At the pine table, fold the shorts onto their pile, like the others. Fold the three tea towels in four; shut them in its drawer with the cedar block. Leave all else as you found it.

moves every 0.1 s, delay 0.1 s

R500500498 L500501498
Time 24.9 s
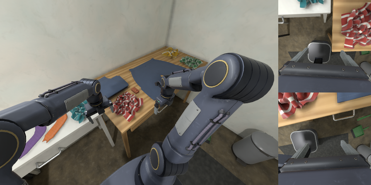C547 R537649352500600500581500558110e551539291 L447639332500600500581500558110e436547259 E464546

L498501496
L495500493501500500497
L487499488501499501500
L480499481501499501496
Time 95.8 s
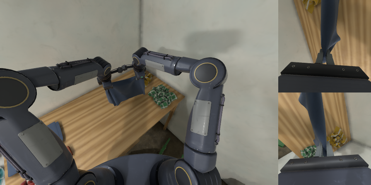C550 R496627393490592539470460587011e557556312 L450627374490592539530540413010e428544282 E494549

R509482502509510503500 L501482523509510504500
R510483502509510504500 L502483525509510504500
R510486502508510504500 L502486523509510503500
R509490501507508503500 L502489521508508502500
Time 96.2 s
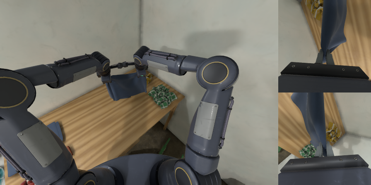C550 R499620394492585551485448584010e558551306 L450620384492586551516551416009e428545284 E494549

R507493500505506501500 L501493514505506502500
R505495500503504501500 L502496509503504501500
L502498503502502501500
hold
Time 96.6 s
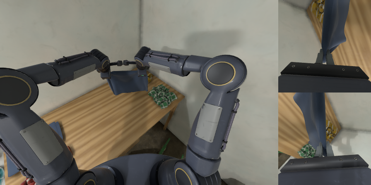C550 R501617395495582557493443582010e558550304 L450618390495582557508557418009e427546285 E494549

hold
hold
hold
hold
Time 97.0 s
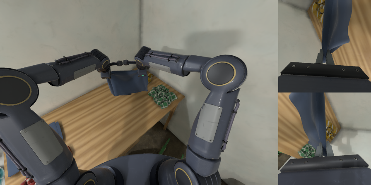C550 R501617395495582557493443582010e558550304 L450618390495582557507557418009e427545285 E494549

hold
hold
hold
hold
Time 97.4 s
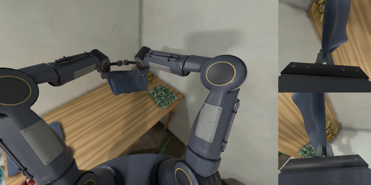C550 R501617395495582557492443582010e558550304 L450618390495582557507557418009e427545285 E494549

hold
hold
hold
hold
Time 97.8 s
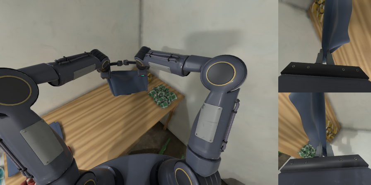C550 R501617395495582557492443582010e558550304 L450618390495582557507557418009e427545285 E494549

hold
hold
hold
hold
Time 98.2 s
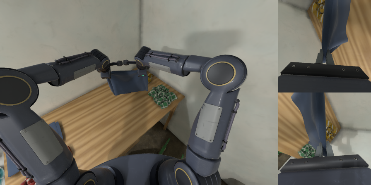C550 R501617395495582557492443582010e558550304 L450618390495582557507557418009e427545285 E494549

hold
hold
hold
hold
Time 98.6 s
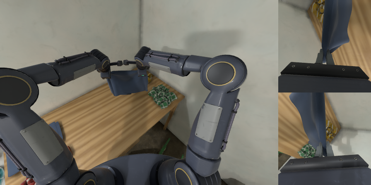C550 R501617395495582557492443582010e558550304 L450618390495582557507557418009e427545285 E494549

hold
hold
hold
hold
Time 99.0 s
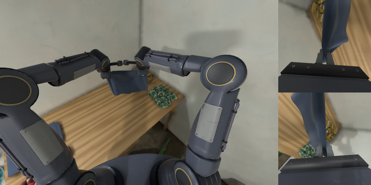C550 R501617395495582557492443582010e558550304 L450618390495582557507557418009e427545285 E494549

hold
hold
hold
hold
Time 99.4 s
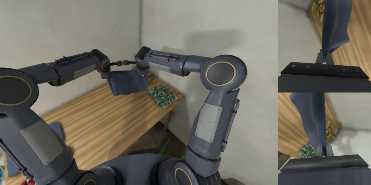C550 R501617395495582557492443582010e558550304 L450618390495582557507557418009e427545285 E494549

hold
hold
hold
hold
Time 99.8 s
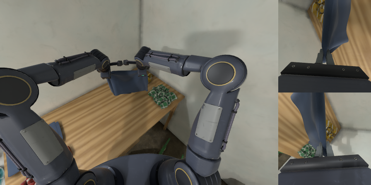C550 R501617395495582557492443582010e558550304 L450618390495582557507557418009e427545285 E494549

hold
hold
hold
hold
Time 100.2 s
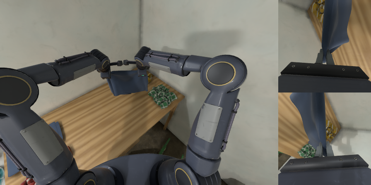C550 R501617395495582557492443582010e558550304 L450618390495582557507557418009e427545285 E494549

B498505507
B493515519
B488527533
B483537545
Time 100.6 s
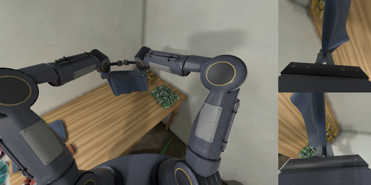C550 R500617394494582557493443582010e558549303 L450618389494582557507557418009e428545285 E494549

B478545557
B474552567
B471558574
B469562578
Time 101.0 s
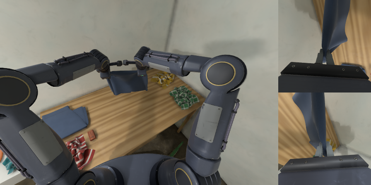C550 R500617394494582557493443582010e557549303 L450618389494582557507557418009e426545284 E494549

B469562579
B469561579
B469559577
B472554569
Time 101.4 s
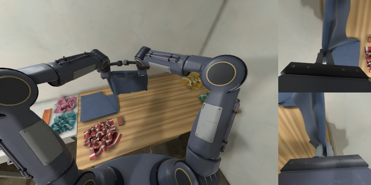C550 R501617395495582557492443582010e563549304 L451618390495582557507557418009e432545288 E494549

B476550563
B480540553
B485531540
B490521526
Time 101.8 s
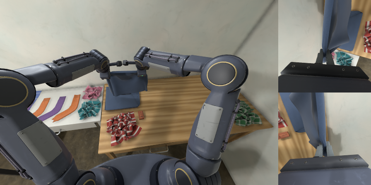C550 R500617393495582557492443582010e559549301 L449618388495582557507557418009e428545283 E494549

B496510512
hold
hold
hold
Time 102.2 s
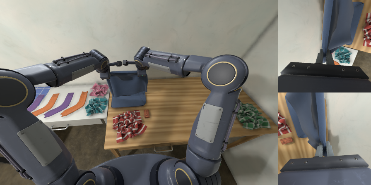C550 R500617393495582557493443582010e556549301 L449618388495582557507557418009e425545281 E494549

hold
hold
hold
hold
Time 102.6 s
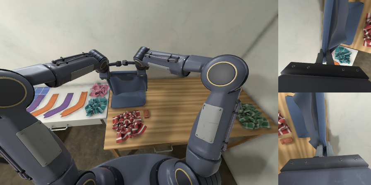C550 R500617393494582557493443582010e556549301 L449618388495582557507557418009e425545281 E494549

R501501498
hold
hold
L500500498
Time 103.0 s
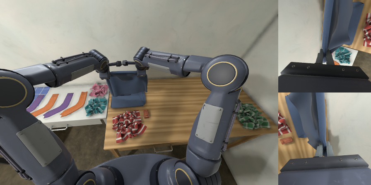C550 R500617393494582557493443582010e556549301 L449618388495582557507557418009e425545281 E494549

hold
hold
hold
hold
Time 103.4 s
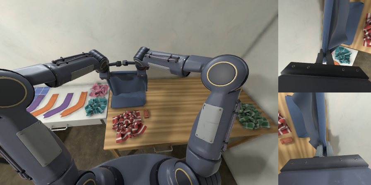C550 R500617393494582557493443582010e556549301 L449618388495582557507557418009e425545281 E494549

hold
hold
hold
hold
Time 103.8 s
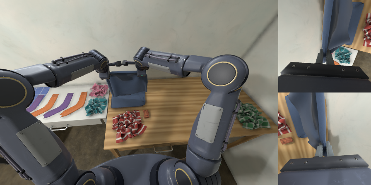C550 R500617393494582557493443582010e556549301 L449618388495582557507557418009e425545281 E494549

hold
hold
hold
hold
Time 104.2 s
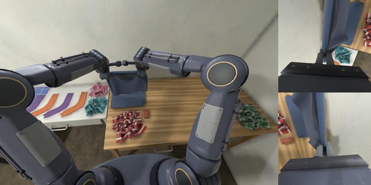C550 R500617393494582557493443582010e556549301 L449618388495582557507557418009e425545281 E494549

hold
hold
hold
hold
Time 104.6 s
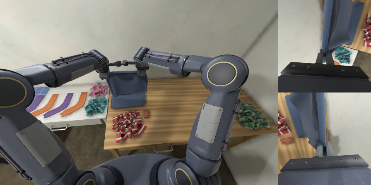C550 R500617393494582557493443582010e556549301 L449618388495582557507557418009e425545281 E494549

hold
hold
hold
hold
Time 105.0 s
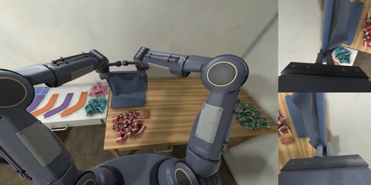C550 R500617393494582557493443582010e556549301 L449618388495582557507557418009e425545281 E494549

hold
hold
hold
R500500500 L500500500
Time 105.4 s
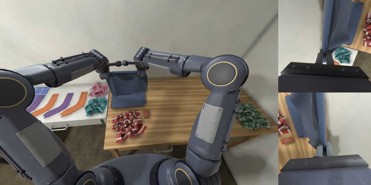C550 R500617393494582557493443582010e556549301 L449618388495582557507557418009e425545281 E494549

R500500504501500500500 L500501503501500500500
R499501509502500500500 L499501509502500500500
R498501514503500500500 L498501515503500500500
R497502520504500500500 L497502521503500501500
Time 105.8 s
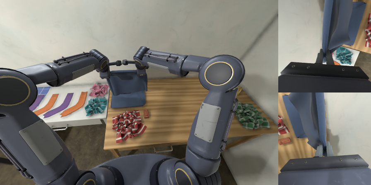C550 R499618397494581558493441581010e554550303 L448618392495581559507559420009e425546284 E494549

R497503525504500500500 L496503525504500501500
R496505529505500500500 L496504529505500500500
R496506531506500501500 L496505532506500500500
R496506532506500501500 L496506533506500501500
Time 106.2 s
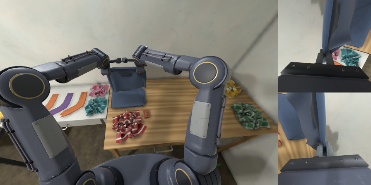C550 R497619409494577563493437577010e550555309 L447619404494577563507563423009e427551292 E494549

R497506532506500501500 L497506532506500501500
R498507529505500500500 L497506529505500500500
R498507525505500500500 L497506525504500500500
R498507522504500500500 L498506522504500500500
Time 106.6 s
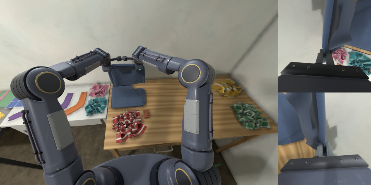C550 R496622422494573568493432573010e546563316 L445622417494573568506568427009e429558300 E494549

R499507519503500500500 L499507520504500501500
R499508519503500500500 L499508519503500501500
R499509519503500501500 L499509519503500500500
R499510518503500501500 L498509518503500500500
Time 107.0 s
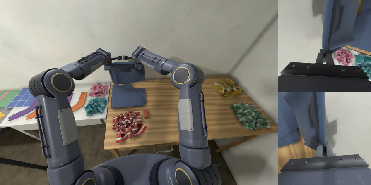C550 R495625430494571570493429570010e543568320 L445625425494571570506570429009e430563305 E494549

R498509516503500500500 L498510517503500500500
R498509515503500500500 L499509516503500500500
R499509514 L499509514
R500508511502500500500 L500507511502500501500
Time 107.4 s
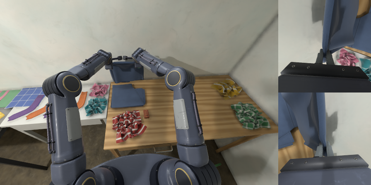C550 R495629439493569573494427568010e539577325 L444630434494569572506573432009e432573312 E494549

R500506507502500500500 L500506507
R500503503 L500503503502500500500
R500502499 L501502501
R500501497501500500500 L501500499
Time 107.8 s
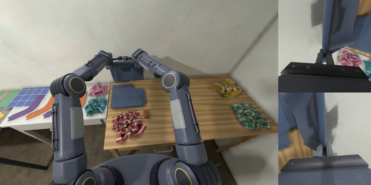C550 R494631442493568573494426567010e537581327 L443631437494568573506574433009e433576314 E494549

hold
hold
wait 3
R499500495 L500500496
hold
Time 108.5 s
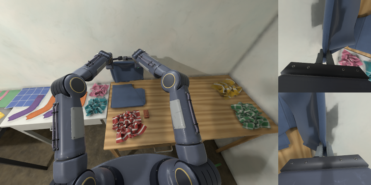C550 R494632442493567574494426567010e537581327 L443632438494567574506574433009e433576315 E494549

hold
hold
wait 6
R500501496 L501502496
R500503495 L501504495
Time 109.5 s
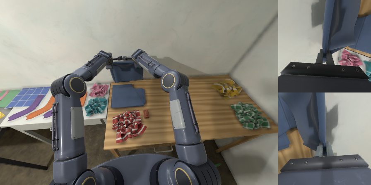C550 R494632442493567574494426567010e536581327 L443632437494567574506574433009e433576315 E494549

R501508494 L501508494
R501511492 L501510493
R501514489 L502514490
R501515486500500500500 L502516487
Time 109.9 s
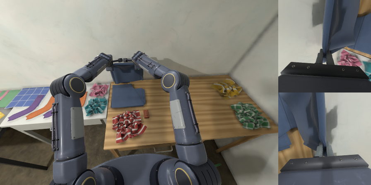C550 R494636440493567574494426567010e537581327 L443636436494568574506574433009e433576314 E494549

R501515482499500500500 L503516483500500501500
R502514480 L503515480499500500500
R502514478499500500500e503505503 L503514478498500500495
R502514477498500500500 L502513477
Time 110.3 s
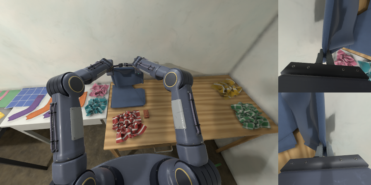C550 R495642435493568573494427568010e538577325 L444642430494568573506573432009e433573312 E494549

R503515477 L503514478498500500500
R503515477499500499500 L503514478
R502515478499500499500 L503515478498500500500
R502515479498500499500 L503515478
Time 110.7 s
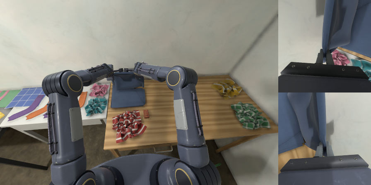C550 R495648426494570571494428570010e539572322 L445648421494570571506571430008e435567309 E494549

R502516478498500500500 L503516478
R502516478 L503516479499500500500
R502516479499500500500 L503516479498500500500
R502517479 L503517479
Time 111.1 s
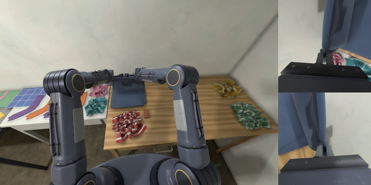C550 R496654419493571570494430571010e538569321 L445654414494572570506570429008e439564308 E494549

R502517480499500499500 L503519479499500500500
R502517480499500499500 L504519480499500501500
R502519480498500500500 L503520480499500501500
R503520480 L503520480499500500500
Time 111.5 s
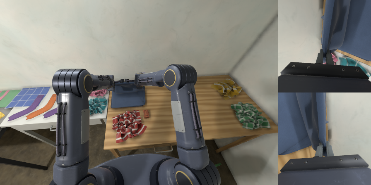C550 R497662411494573568493432573010e534567318 L446662406494573568506568427008e450563307 E494549

R502519481499500500500 L503520480499500500500
R502519481e493511507 L503521480498500500500
R502520481499500499500 L502521481
R503521480 L501520481
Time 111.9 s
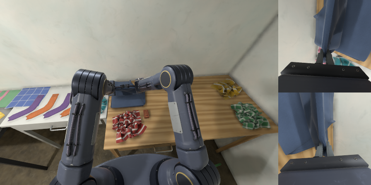C550 R497669405494574567493433574010e531567318 L447669400494574567507567426008e462566307 E494549

R503520481 L502520482
R503518482 L502519482e519520508
R503518484499500500500 L502518483499500500500e514519508
R503516485 L502515485
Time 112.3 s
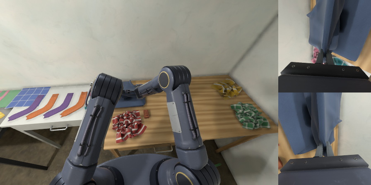C550 R498676398494574566493433574010e531569319 L447677394494574566507567426008e474571307 E494549

R502515486499500500500 L501514486499500500500
R502515486 L501515486
R502515486499500500500 L501515486499500500500
R502516486 L502516486
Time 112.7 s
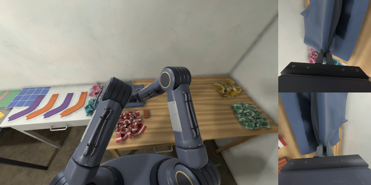C550 R498682394494575566493434575010e533572321 L447682389494575566507566425008e480576308 E494549

R502515486499501500500 L501516486499500500500
R502515486 L501515486499500500500
R501513488499500500500 L502513487499500500500
R502512490 L501512489
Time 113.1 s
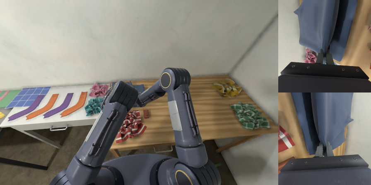C550 R498688389494576565493435576010e534575324 L448688384494576565507565424009e485581308 E494549

R502509492499500500500 L501510492499500500500
R501507494 L500507494
hold
hold
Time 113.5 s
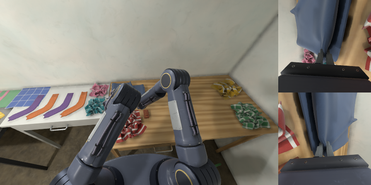C550 R499690387494577564493436576010e534576325 L448690383494576565507565424009e486583308 E494549

R501501498 L500503497
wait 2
R501501498500500500506 L500502497499500500508
hold
R501501498500500500521 L500502496499500500523
R501500497 L500501496
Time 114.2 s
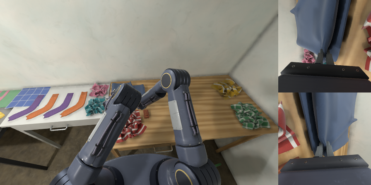C550 R499690387494576564493435576010e534576325 L448690383494576565507565424010e487583308 E494549

R501499495500500499510 L500501494499500500509
R501498489 L501500489
R501497484500500500500 L502499483
R502497481 L502498480
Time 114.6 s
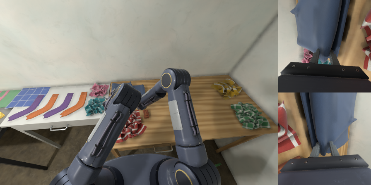C550 R499689384494577564493436576032e535575324 L448689380494576564507564424033e488582306 E494549

R503497480 L502496480
R502494478499500500500 L502494478499500500500
R502490476498500500500e496490493 L503490476498500499500
R503485476497502500500e496484489 L502485475497498499500
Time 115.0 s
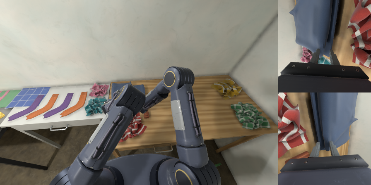C550 R500687377494577563493436577032e536570321 L449687372494577563507564423033e490578302 E494549

R503482476495504501503e497482486 L501482477496496498503
R505479476493509503500 L500479479494492495500
R507479477492513505506 L498479480493487493505
R510478478491515506500 L494477481492484492500
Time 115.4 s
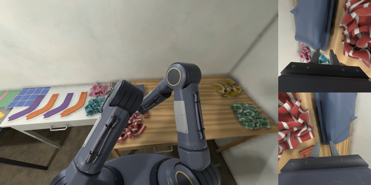C550 R501679367497581558502442582038e537560313 L449679363493581558516558420033e482562296 E494549

R513479480491515506500 L493479482492485492503
R516479481491515506500 L489478483492485492500
R517480482491515506504 L488480484492485492500
R520480484491515506500 L485479485493485492500
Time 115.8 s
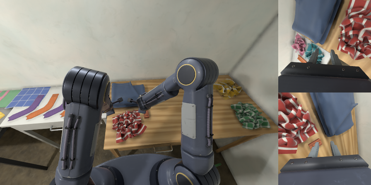C550 R507669360500588548525454585042e544551304 L446670357491588546540546421040e455547289 E494549

R523481486491516506500 L483480486493485492505
R526482488491516506500 L480481486493485493500
R529483489491515506505 L478482487492485492500
R531483491491515507500 L476483488492485492500
